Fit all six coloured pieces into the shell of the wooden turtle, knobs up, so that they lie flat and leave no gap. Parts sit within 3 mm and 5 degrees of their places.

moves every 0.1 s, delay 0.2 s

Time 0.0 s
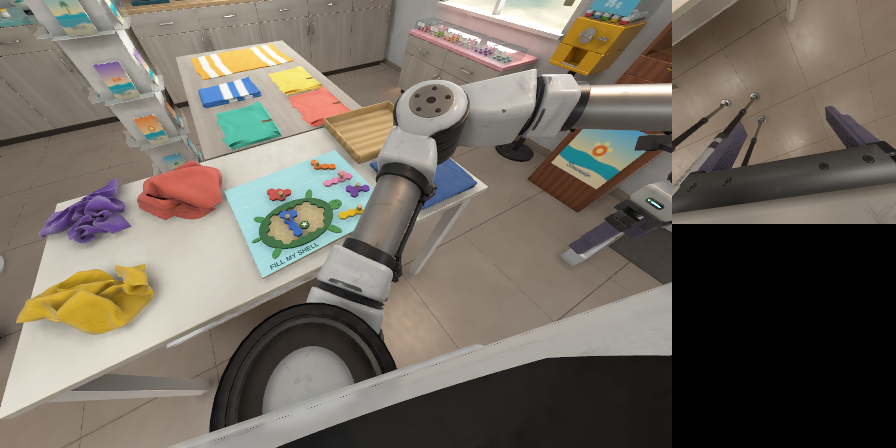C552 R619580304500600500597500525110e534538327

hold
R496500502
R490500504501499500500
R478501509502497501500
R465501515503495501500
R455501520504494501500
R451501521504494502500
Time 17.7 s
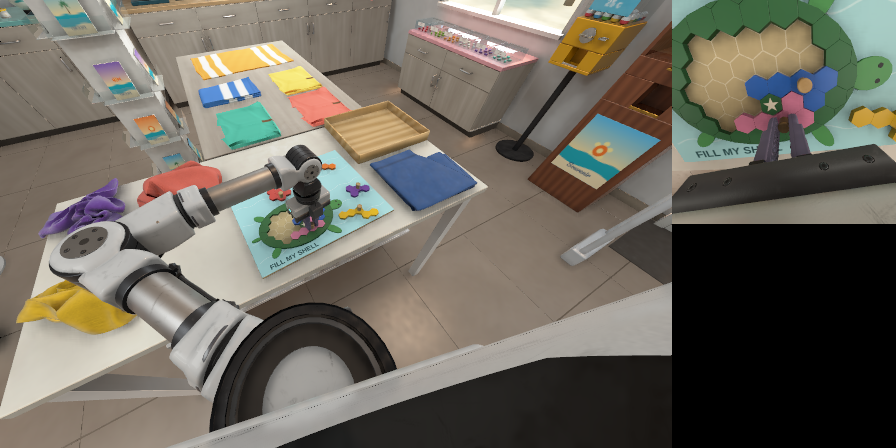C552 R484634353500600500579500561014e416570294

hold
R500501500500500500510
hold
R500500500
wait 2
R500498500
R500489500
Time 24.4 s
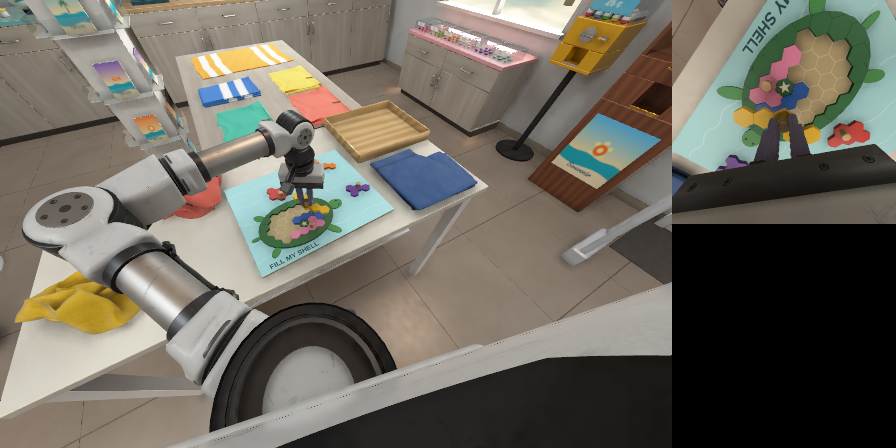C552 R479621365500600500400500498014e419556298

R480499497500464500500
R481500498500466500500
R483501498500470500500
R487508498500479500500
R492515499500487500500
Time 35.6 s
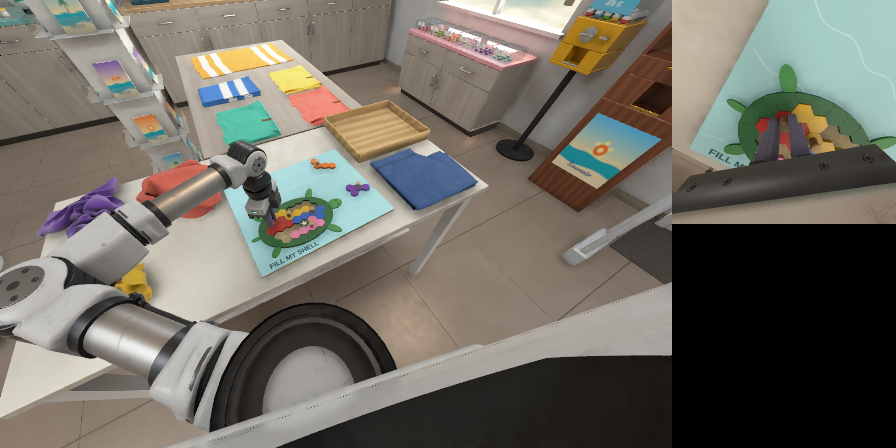C552 R453632356500600500514500599016e409567277

R500489500
R501480501500500500509
R503479506500496500500
R507483515500491500500
R513489529500484500500
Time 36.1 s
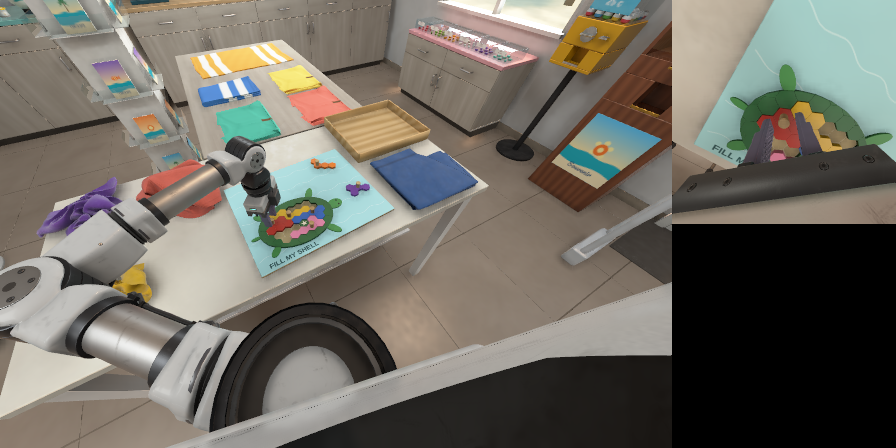C552 R454628356500600500514500599034e409566277

R519492542500477500500
R523496550500473500500
R524499552500471500500
R524500552500471500500
R524500552501471500500
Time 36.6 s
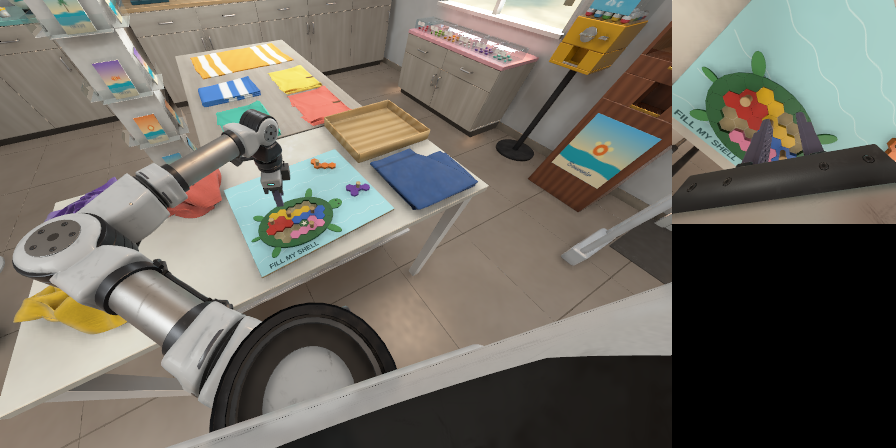C552 R461622373500600500482500598034e416562294

R523500552501471500500
R523501552501470500500
R524501552501470500500
R523501552500471500500
R521501548500474500500
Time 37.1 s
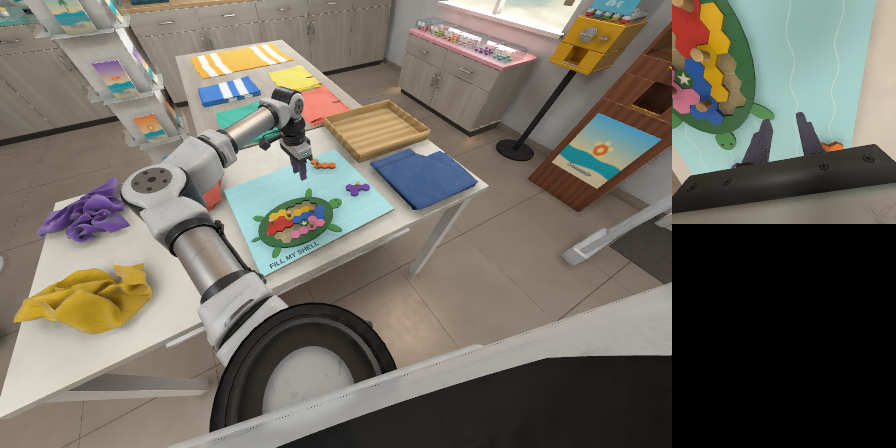C552 R474622400500600499434501575034e435562319

R519502541501477501500
R513504530501483501500
R508506519501489500500
R503507509
R500506503
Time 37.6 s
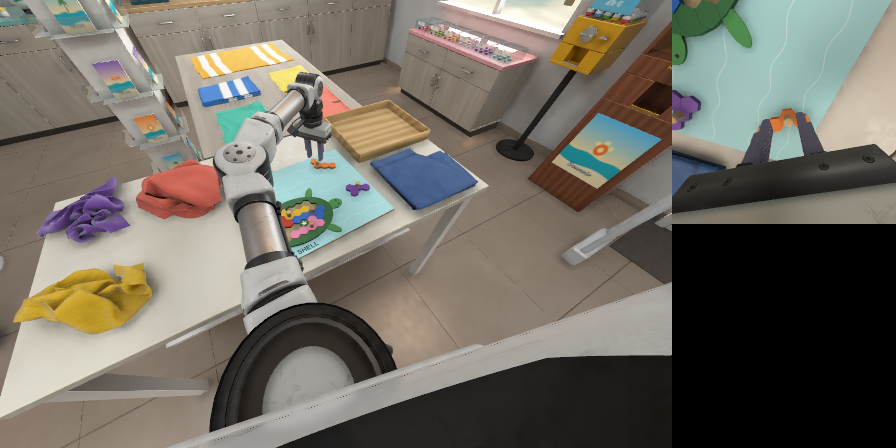C552 R485623422500600499408500540034e462564335

hold
hold
hold
R499507501
R498514502
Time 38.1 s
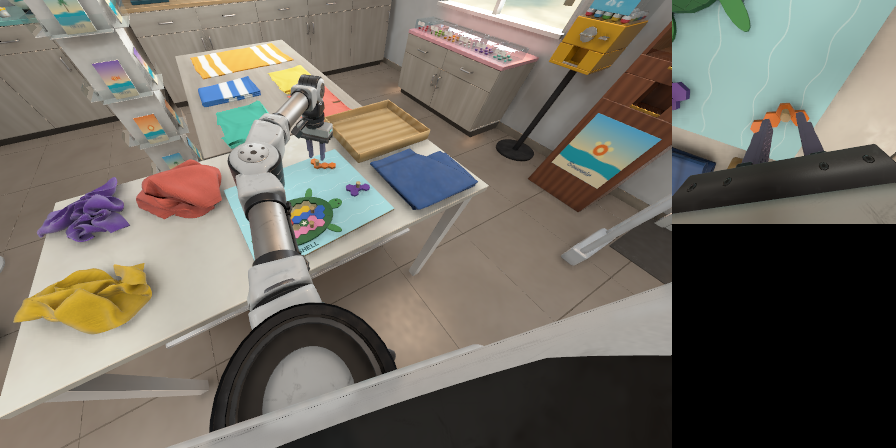C552 R486625425500600500407500536034e465565337

R498517502
R499514501500499500488
R500510500
R500506500
R500502500
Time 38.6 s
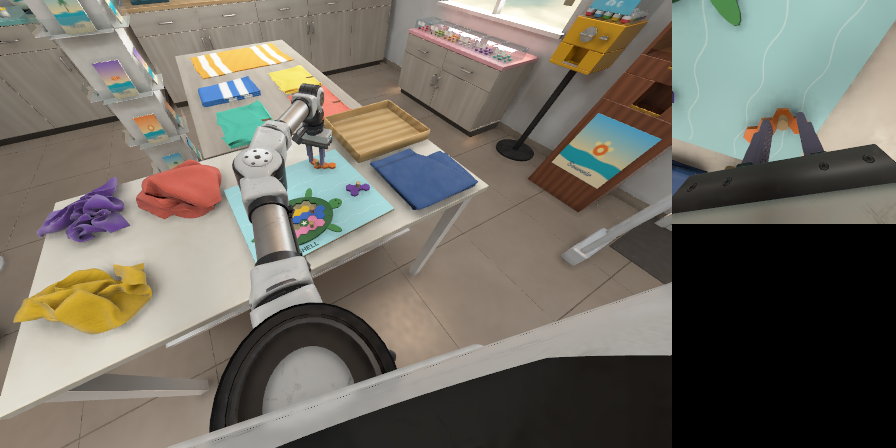C552 R485632425500600500407500536034e466568337

hold
hold
R500500500500500500478
hold
hold
hold
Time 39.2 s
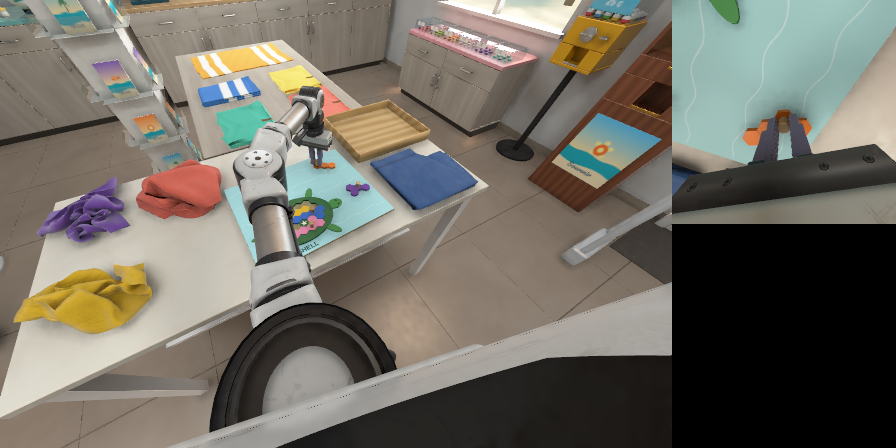C552 R485633425500600500406500535015e465569337

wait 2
R500492500
R500483499500501500500
R500474497500505500500
R499472493500511500500
R498478486500521500500
R497488480500531500500
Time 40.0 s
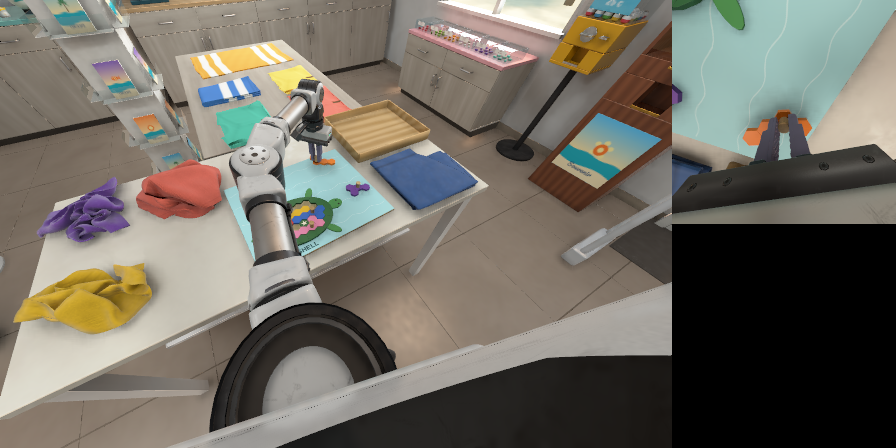C552 R485626425500600500408500538014e464566337

R496495477500536500500
R496498476499537500500
R497500475499537500500
R497500476500538500500
R496500476500538500500
